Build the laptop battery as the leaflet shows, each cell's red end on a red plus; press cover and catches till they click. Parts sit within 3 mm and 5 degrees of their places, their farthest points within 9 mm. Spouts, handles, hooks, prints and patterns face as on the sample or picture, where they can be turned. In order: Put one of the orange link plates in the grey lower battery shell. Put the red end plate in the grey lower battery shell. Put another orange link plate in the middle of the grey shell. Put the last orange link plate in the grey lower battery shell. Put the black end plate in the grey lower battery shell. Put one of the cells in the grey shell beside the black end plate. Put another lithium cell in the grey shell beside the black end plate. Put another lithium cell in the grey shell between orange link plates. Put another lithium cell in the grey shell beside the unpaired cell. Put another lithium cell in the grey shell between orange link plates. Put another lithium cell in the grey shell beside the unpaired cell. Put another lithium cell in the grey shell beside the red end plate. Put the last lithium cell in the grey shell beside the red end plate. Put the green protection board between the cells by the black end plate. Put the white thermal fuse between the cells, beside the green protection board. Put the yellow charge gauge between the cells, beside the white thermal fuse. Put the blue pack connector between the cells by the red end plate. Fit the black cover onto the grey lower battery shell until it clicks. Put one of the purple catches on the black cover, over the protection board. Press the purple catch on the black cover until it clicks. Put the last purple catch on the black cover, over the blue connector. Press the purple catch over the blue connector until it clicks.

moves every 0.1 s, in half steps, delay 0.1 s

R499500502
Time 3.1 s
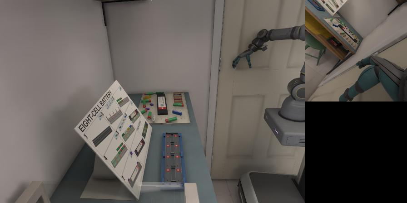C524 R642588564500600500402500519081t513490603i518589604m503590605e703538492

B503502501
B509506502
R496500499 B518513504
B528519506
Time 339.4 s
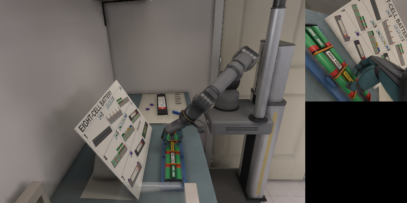C524 R513619412498599514400497507028t513517605i518560606m504555605e595549457

R508466562498532499500t500506500
R509478564497542500500
R507488563497546500500e514498501
R508492562497548500500
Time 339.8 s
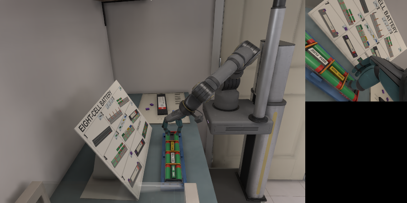C524 R514613421500599513403497522022t513522605i518556606m504556605e598545461

R508496562497548500500
R508498559497548500500
R508498559497546500500
R508498559497546500500
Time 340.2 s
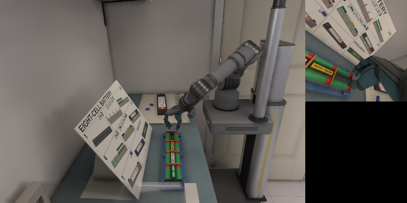C524 R516612431503599511412497548021t513522605i518556606m504556605e599545461

R510498560497546500500
R510500560499548502500
R508500559499548502500
R508500559499548502500
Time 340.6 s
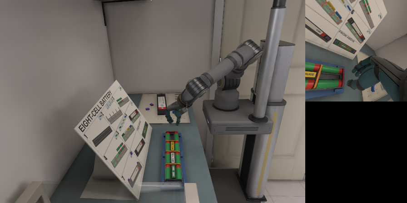C524 R518612440505600508428498569021t513522605i518556606m504556605e600544461

R508500559499546502500
R510498560499546502500
R510498560498548503500
R510498560498548503500
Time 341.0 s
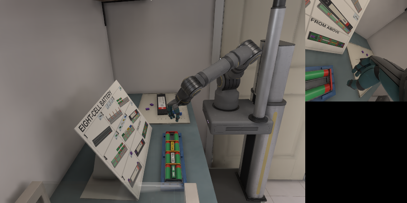C524 R519612450506600506449498586021t513522605i518556606m504556605e599544461

R508500559498548503500
R508500559499548502500
R510500560499546502500
R510500560499546502500
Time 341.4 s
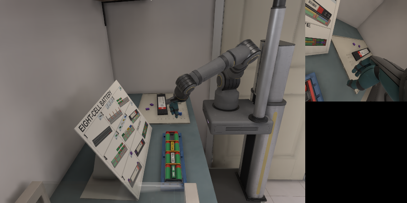C524 R521612459505600503475499597021t513522605i518556606m504556605e598544462

R510498560499546502500
R508500559500548503500
R508498559500548503500e488506496
R510500560500548503500
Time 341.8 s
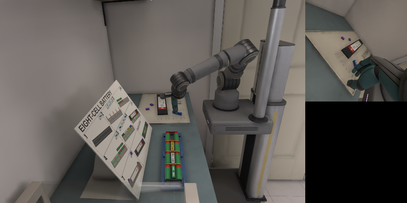C524 R522612469504600501501499600021t513522605i518556606m504556605e596544462

R510500560500546503500
R511500558500546503500
R510500560500546503500
R510502560500548503500
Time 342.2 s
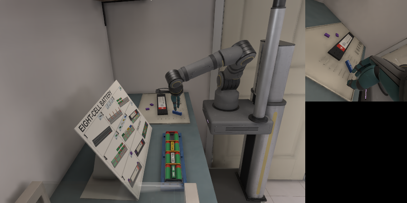C524 R524612478502600500528499596021t513522605i518556606m504556605e593544462

R510504563500548503500
R510508566500542503500
R511512568500534503500
R510520560502522501500
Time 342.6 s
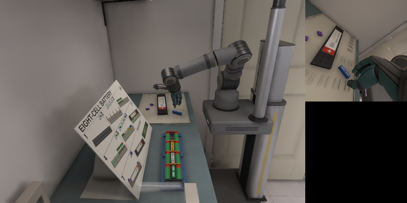C524 R526613488501600500552500585021t513522605i518556606m504556605e589545462

R507528540
R501530521500504500500
R501526508
R499518504
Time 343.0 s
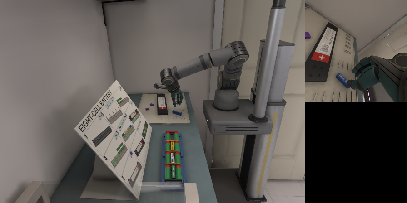C524 R527617495500600500560500580021t513522605i518556606m504556605e587545463

R500512503
R499508502
hold
R499502502
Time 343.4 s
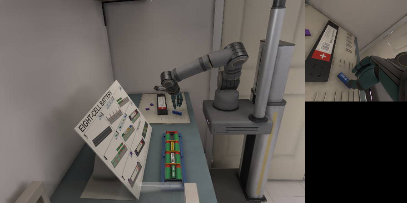C524 R527620496500600500560500580021t513522605i518556606m504556605e586546462

hold
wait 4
R499508502
R499514502
R499524502
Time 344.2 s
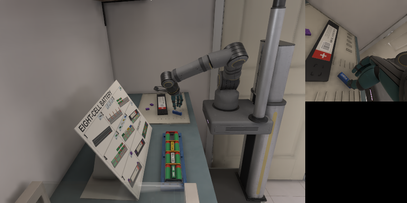C524 R527620496500600500560500580021t513522605i518556606m504556605e586546462

R499526502
R499528502
R499524502
R499520502
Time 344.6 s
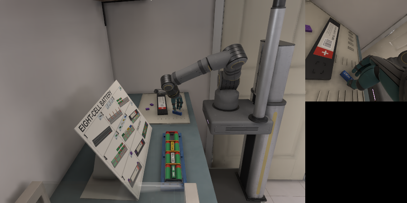C524 R527624496500600500560500580021t513522605i518556606m504556605e585548461

R500514503
hold
hold
R499500502
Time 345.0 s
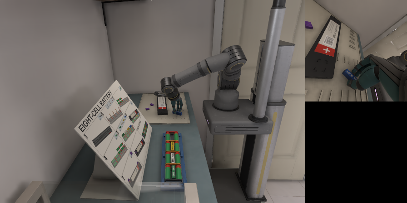C524 R527627496500600500560500580021t513522605i518556606m504556605e584549460

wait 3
R499500502t500504500i499496500m500497500
R499502502t500507500i499494500m500495500
Rm500495500
Rt500507500i500494500m500495500
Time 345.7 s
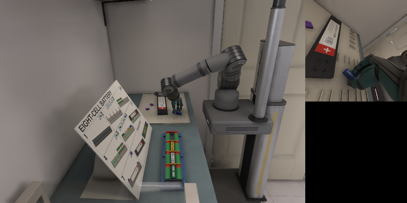C524 R527627496500600500560500580016t513525605i518553606m504554605e584549460

Rt500506500i500494500m500495500
Rt500502499i500498500m500499500
Rt500506497i500496498m500499499
Rt501511496i500494497m500498498
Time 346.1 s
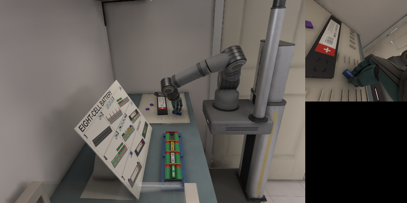C524 R527627496500600500560500580008t513529606i518550606m503550606e584549460

R499492502t501513495i500492497m500496498
R500482503
R500466503t501512496
R500456503
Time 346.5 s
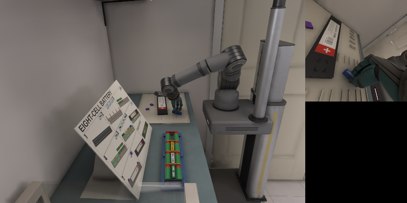C524 R527627496500600500560500580007t513530604i518549606m503550605e584549460

R499454502
R499458502
R499470502
hold
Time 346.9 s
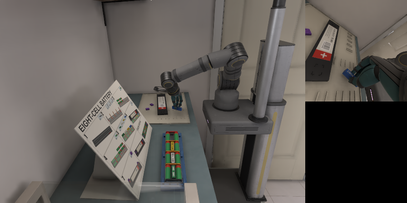C524 R527620496500600500560500580007t513530604i518549606m503550605e586546462

hold
R500498503
hold
hold
hold
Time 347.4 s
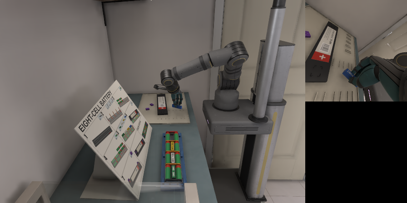C524 R527618496500600500560500580007t513530604i518549606m503550605e587545463

Re495488514
Re493478525
R498496493500498500500e495476529
R496488479500492500500
R492482464500482500500
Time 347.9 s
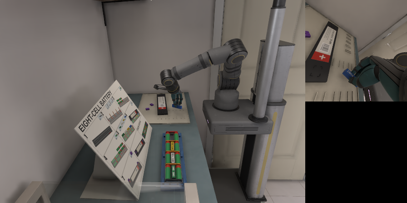C524 R527617495500600500560500580007t513530604i518549606m503550605e586542466

R491480456500470500500
R489482454501460498500
R489484454501454498500
R489488454501452498500
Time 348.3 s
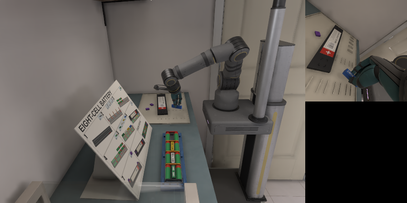C524 R526615489500600500548500588007t513530604i518549606m503550605e589541467

R491490456500452500500
R490492457500450500500
R490492457500450500500
R490494457500450500500
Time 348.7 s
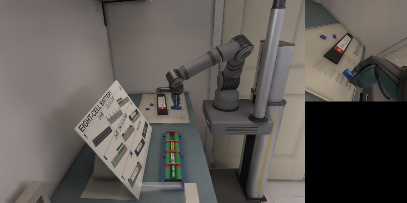C524 R524613481500600501522499597007t513530604i518549606m503550605e593539468

R491496456500450500500
R491496456502452501500
R491496456502452501500t501511497i499492497
R491498456502450501500
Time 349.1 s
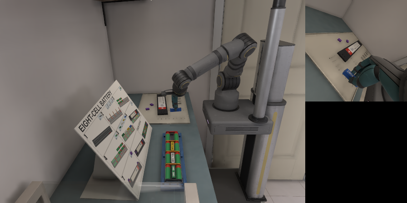C524 R523612474500600502494498600007t513530604i518549606m503550605e597538469

R490498457500450500500
R490498457500450500500
R490498457500450500500
R491500456502452501500
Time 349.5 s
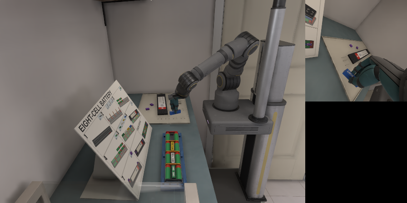C524 R521612466499600502466497594007t513530605i518549605m503550605e600537471

R491500456502452501500
R491500456502450501500
R490498457500450500500
R490498457500450500500
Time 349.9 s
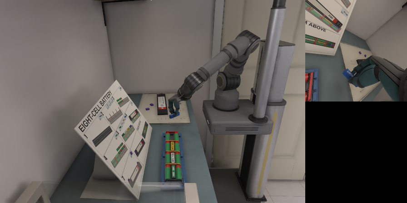C524 R520612458498600503441496581007t513530605i518549605m503550605e602535473

R490498457500450500500
R491500456500450503500
R491500456500450503500
R491500456499452502500
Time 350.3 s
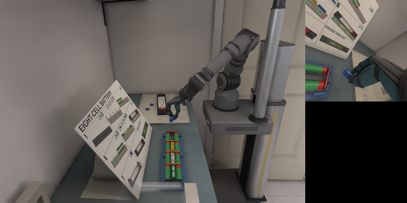C524 R518612451497600503421496561007t513530605i518549605m503550605e602534475

R490500457500452500500
R490500457500450500500
R488500456500450500500
R488502453499454502500
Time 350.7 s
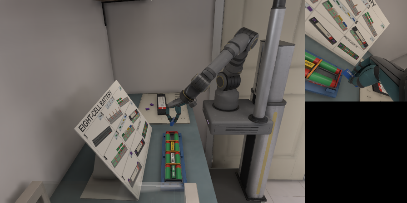C524 R517612443496600502407495536007t513530605i518549605m503550605e601533477

R487506445499458502500
R488510446499468502500
R490518457
R493522472
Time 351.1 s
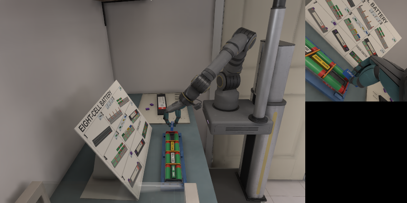C524 R515613434495600501401495513007t513530605i518549605m503550605e599533477

R495524486
R498524496500498500500
R499520502
R500516503
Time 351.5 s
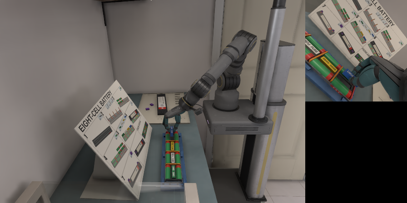C524 R514617431494600501401494509007t513530605i518549605m503550605e599535473

hold
R499504502
hold
hold
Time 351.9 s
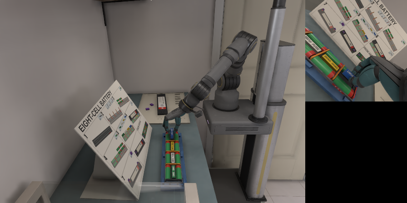C524 R514619431494600501401494509007t513530605i518549605m503550605e599536472

hold
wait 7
R500502500507500498500
R498506499514500495500
R498510499522500494500
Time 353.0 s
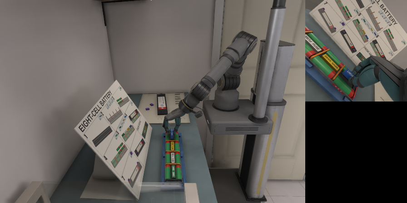C524 R514619430495600503401495509007t513530605i518549605m503550605e598536472

R497512498524500495500
R498512499520500497500
R500510500514500498500
R500508503
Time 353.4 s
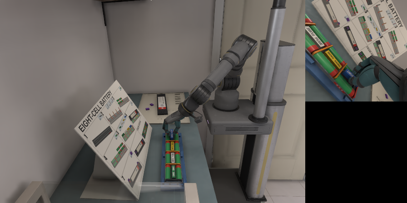C524 R514621430497599515400496508007t513530605i518549605m503550605e597539468

hold
R502504501
hold
R501504498
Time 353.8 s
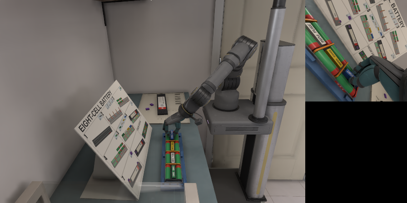C524 R514622430498598517400496508007t513530605i518549605m503550605e597540466

R498504496t502511497m501495498
hold
hold
hold
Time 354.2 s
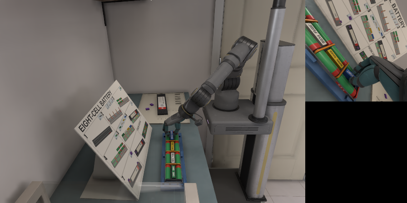C524 R514622430498598517400496508007t513530605i518549606m504550605e596541466

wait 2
Rt503510497
Rt501505499i500496499m500498499
Rt500499500i500501500m500501500
hold
Rt500498500i500502500m500501500
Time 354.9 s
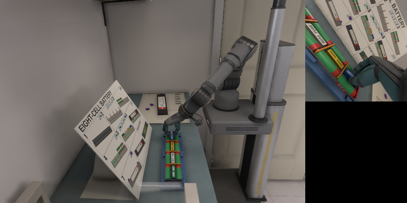C524 R514622430498598517400496508007t513530605i518550606m504551606e596541466

Rt500497500i500503500m500502500
Rt500495500i500504500m500503500
Rt500492500i500506500m500504499
Rt501491500i500506500m500502499
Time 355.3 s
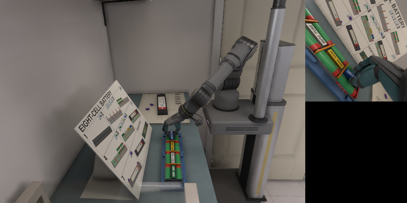C524 R514622430498598517400496508010t512530604i518551605m504553606e596541466

Ri500507501m499500500
Rt501491501i500507501
Rt500494501i500505501
R500500503t500499501i500501501
